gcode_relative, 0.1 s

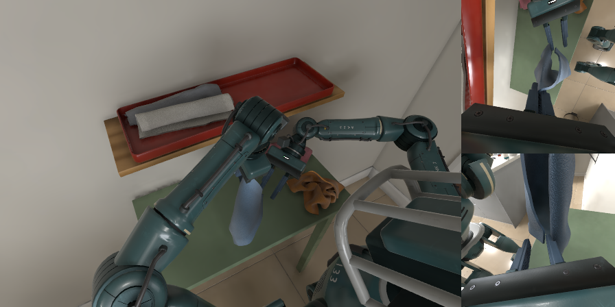R 394 39 193, -36 77 -53, 88 47 8, 30. L 391 135 351, 31 0 -95, -95 0 -31, 3. Base. Camera 53 316 836, 60 -29 -75, -44 -90 -1

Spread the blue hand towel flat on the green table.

T1 G91 G1 X-2.8 Y4.9 Z-3.3
T2 G91 G1 X0.0 Y0.0 Z0.0 A0.0 B0.0 C0.0 S3.5
